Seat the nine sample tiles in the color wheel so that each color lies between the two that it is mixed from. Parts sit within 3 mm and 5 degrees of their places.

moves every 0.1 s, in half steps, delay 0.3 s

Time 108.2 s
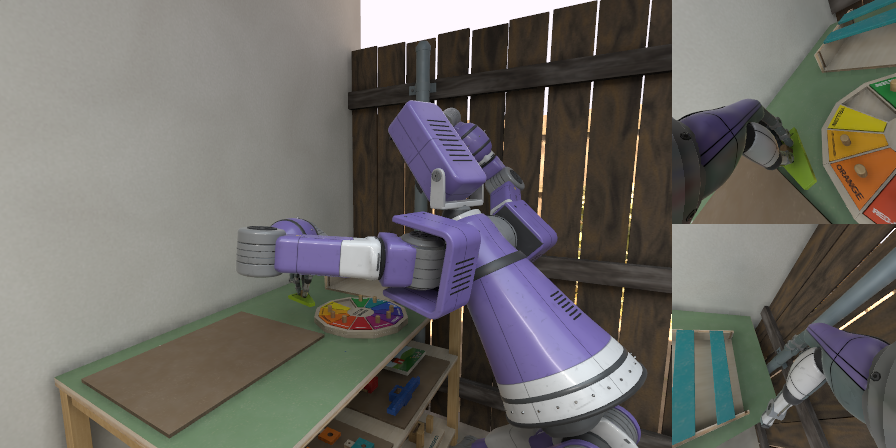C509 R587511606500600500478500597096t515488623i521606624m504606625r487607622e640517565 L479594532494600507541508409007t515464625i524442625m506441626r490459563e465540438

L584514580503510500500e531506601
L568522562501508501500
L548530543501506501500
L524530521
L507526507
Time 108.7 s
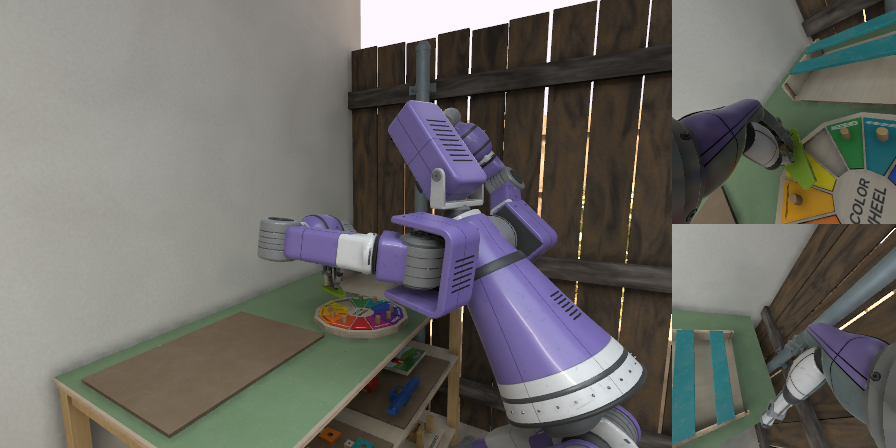C509 R587510606500600500478500597096t515488623i521606624m504606625r487607622e640517565 L500596552494599509533510406007t515464625i524442625m506441626r490459563e470540461

L500516500
L500508500
hold
hold
hold
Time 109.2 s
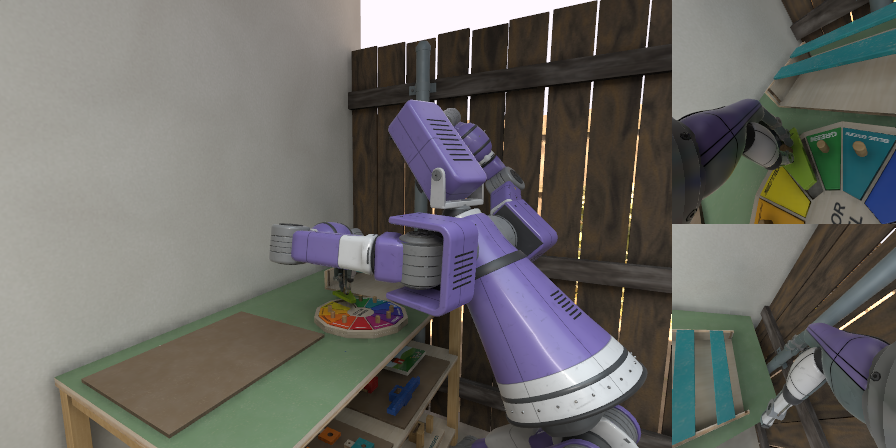C509 R587511606500600500478500597096t515488623i521606624m504606625r487607622e640517565 L507603558494599510531511405007t515464625i524442625m506441626r490459563e473545469

L499502499500502503500
L499504499500502506500
L500506500498504507500
L500506500498504507500
L500508500
L500512500
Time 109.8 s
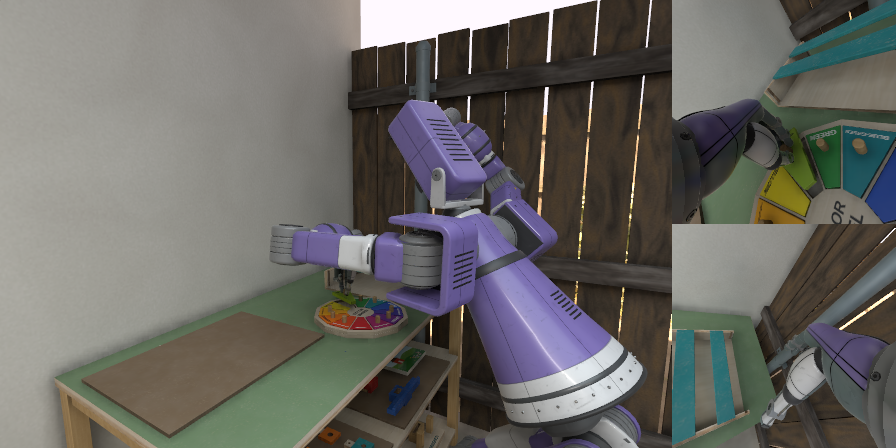C509 R587511606500600500478500597096t515488623i521606624m504606625r487607622e640517565 L507603557492599510530512405007t515464625i524442625m506441626r490459563e473546469

L500514500
L500514497
L503510495
L505504493
L503502495e497494497
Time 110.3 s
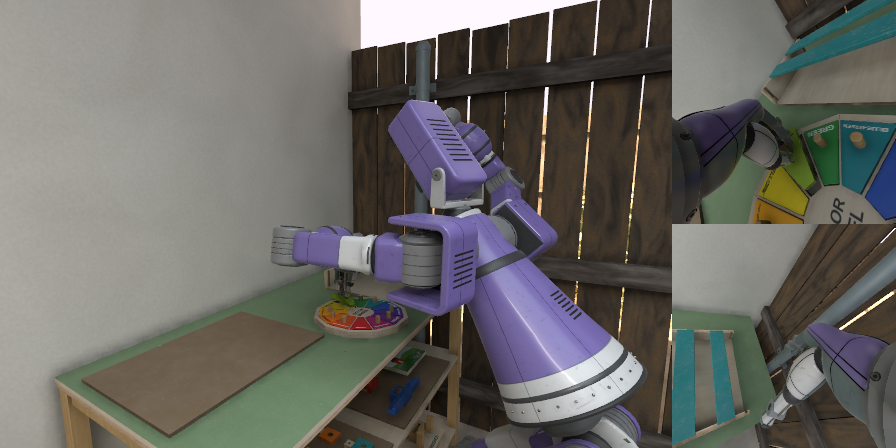C509 R587511606500600500478500597096t515488623i521606624m504606625r487607622e640517565 L507606557489599509528512405007t515464625i524442625m506441626r490459563e473547470

L502504496499500499500
L500506500490500495500
L497508505486500493500
L497510505486500493500
L498508504489500494500
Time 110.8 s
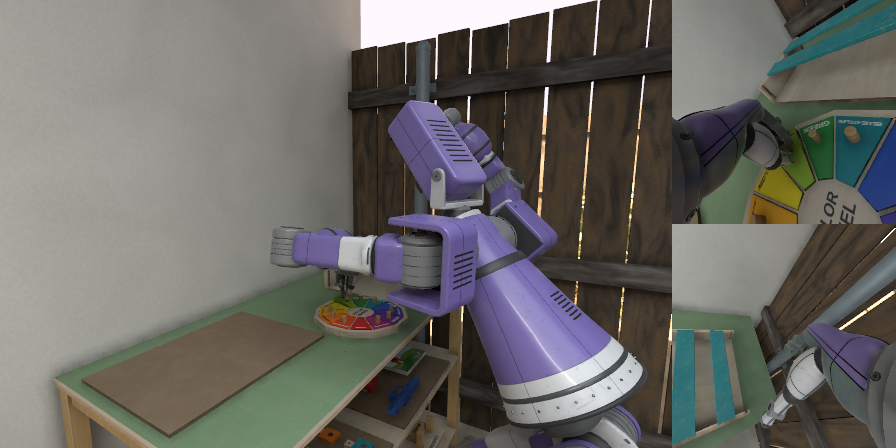C509 R587511606500600500478500597096t515488623i521606624m504606625r487607622e640517565 L508608556490599508528510404007t515464625i524442625m506441626r490459563e473547470

L500504503
hold
hold
L500500500t500498500m500501500
L500498500t501500500i500499500m500501500
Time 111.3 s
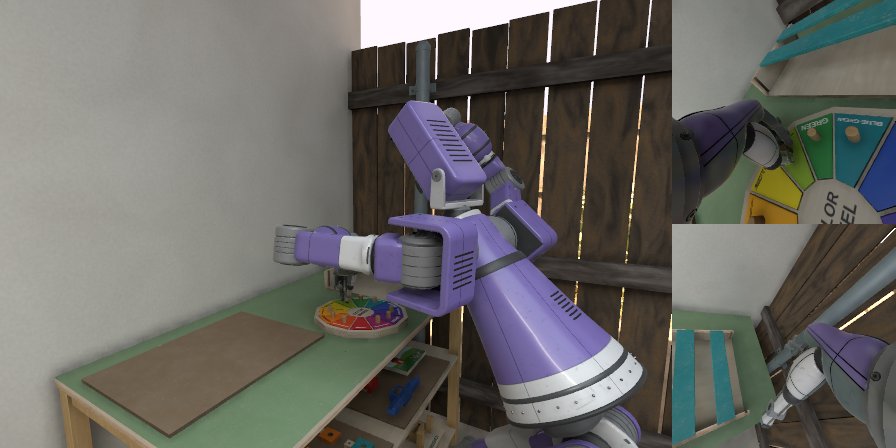C509 R587511606500600500478500597096t515488623i521606624m504606625r487607622e640517565 L507610557495600499528500404007t515464625i524442625m506441626r490459563e474546472

L500496500t500501500m500499500
L500492500t500502500i500498500m500498500
L500484500t500502500i500498500m500497500
L499472499t500503500i500497500m500497500
L495452494500502500500t500508499i500492500m500492499r500500501e496466490
L487432485499504499500t500513499i500486500m500488499r500501502
L466422461499508499500i500489500
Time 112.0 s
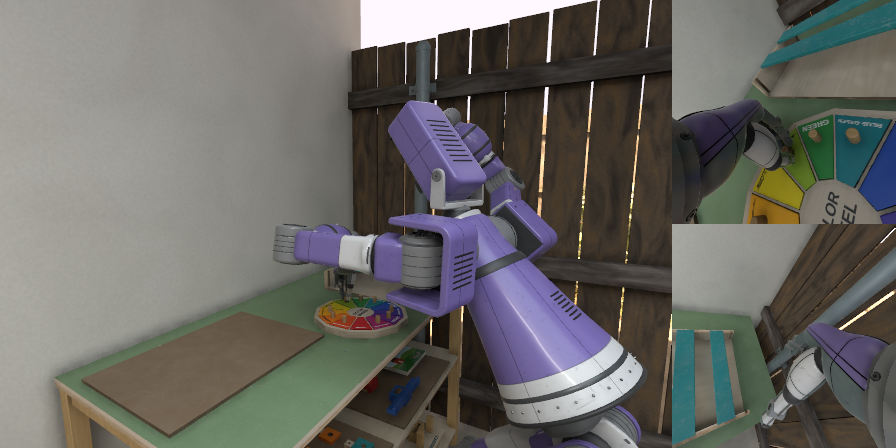C509 R587511606500600500478500597096t515488623i521606624m504606625r487607622e640517565 L507607557495600499528500404012t515466625i524440625m506439626r490459563e474545472

L447422437500512497500m500494500
L434432419500516497500r500500501e466474386
L427444412499518496500e473480379
L425454409499518496500
L426462410500518494500
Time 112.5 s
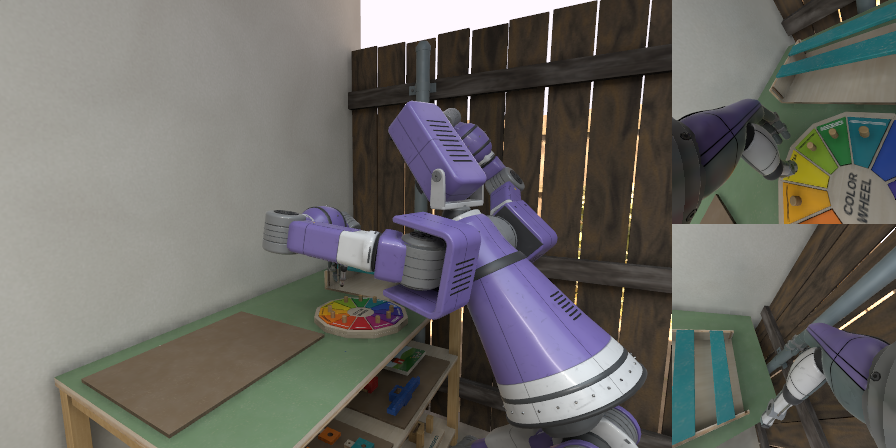C509 R587511606500600500478500597096t515488623i521606624m504606625r487607622e640517565 L499588547496600499521500402038t515479624i524427625m506427625r490460565e468535453

L435472424499516496500
L452482443499512496500
L468490461499508499500
L477494475
L488496487499502499500
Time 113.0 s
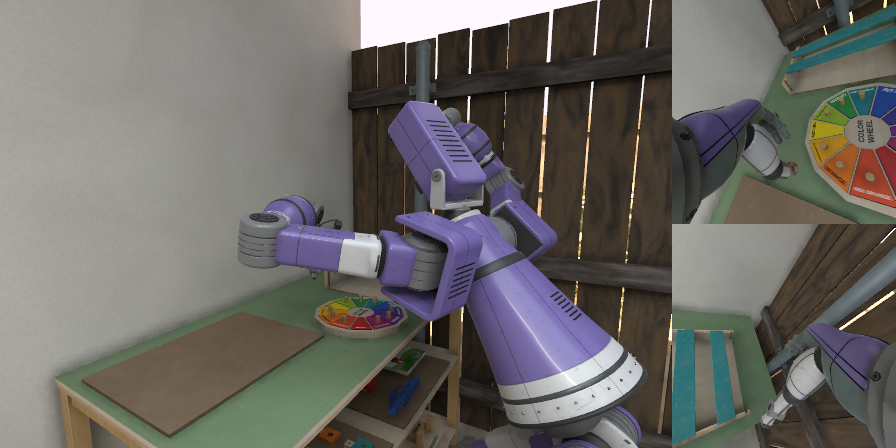C509 R587510606500600500478500597096t515488623i521606624m504606625r487607622e640517565 L480578524499600500505500400038t515480624i524427625m506426625r490460566e465536426

L495498494
hold
hold
hold
hold
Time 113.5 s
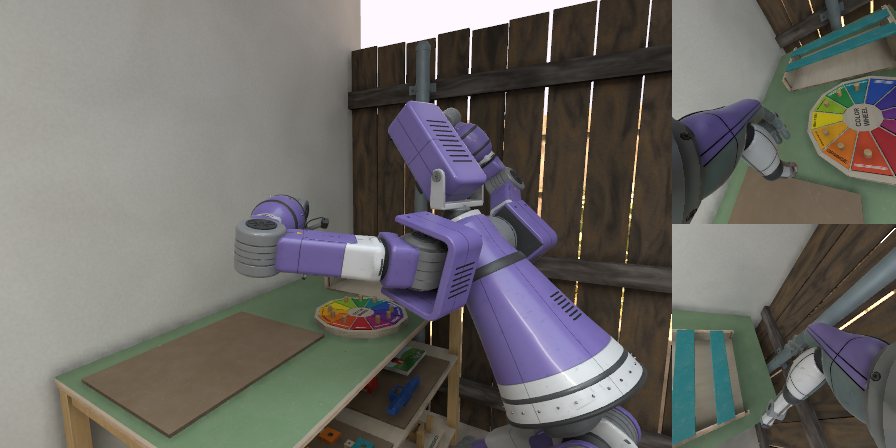C509 R587511606500600500478500597096t515488623i521606624m504606625r487607622e640517565 L476576519500600500502500400038t515480624i524427625m506426625r490460566e465537422

hold
hold
hold
hold
hold
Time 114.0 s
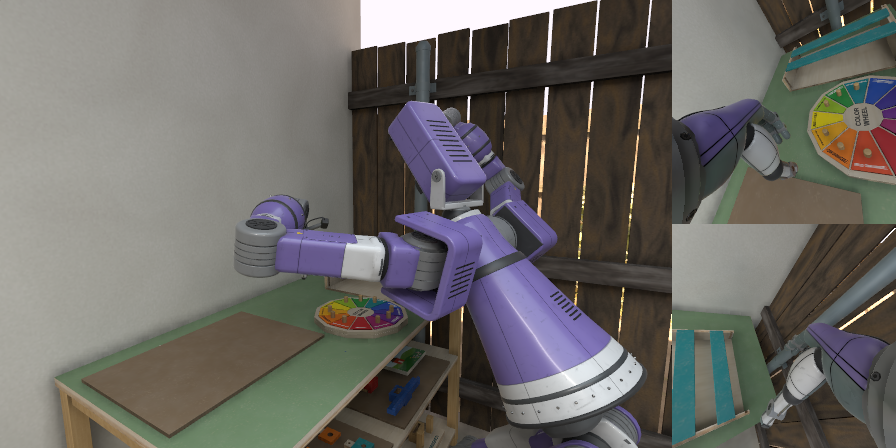C509 R587511606500600500478500597096t515488623i521606624m504606625r487607622e640517565 L476577519500600500502500400038t515480624i524427625m506426625r490460566e465537422

hold
hold
hold
hold
hold
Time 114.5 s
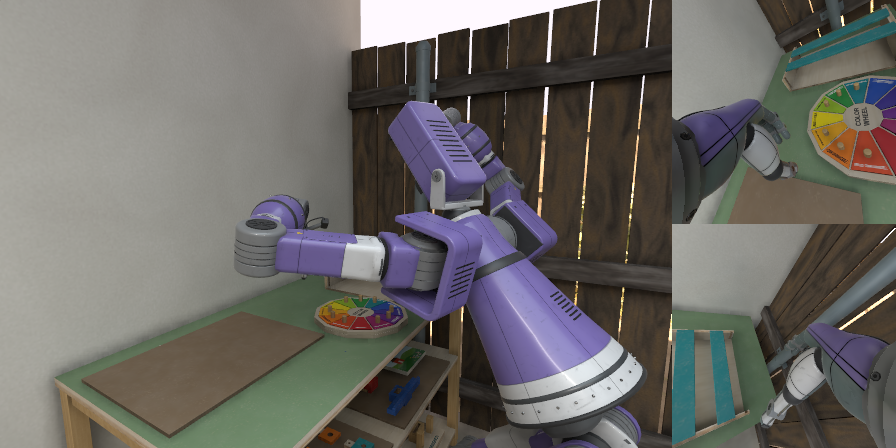C509 R587511606500600500478500597096t515488623i521606624m504606625r487607622e640517565 L476577519500600500502500400038t515480624i524427625m506426625r490460566e465537422

done
